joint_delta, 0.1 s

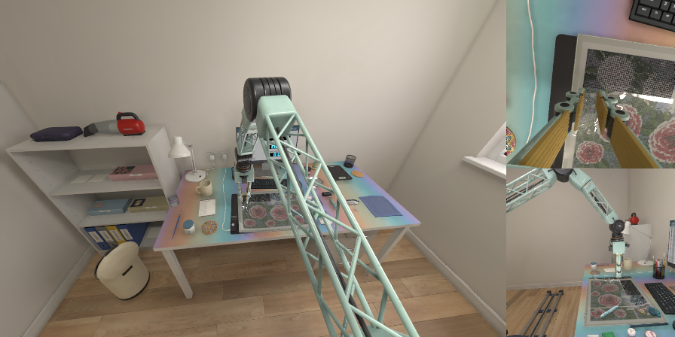R joints -11 57 85 1 36 11, 909 172 811, 1 1 -100, 0 -100 -1, 24. Torso joints 156. Base. Camera 68 201 1605, 83 -9 -55, -10 -99 0

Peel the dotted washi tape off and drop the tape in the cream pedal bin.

R499511494494501505500
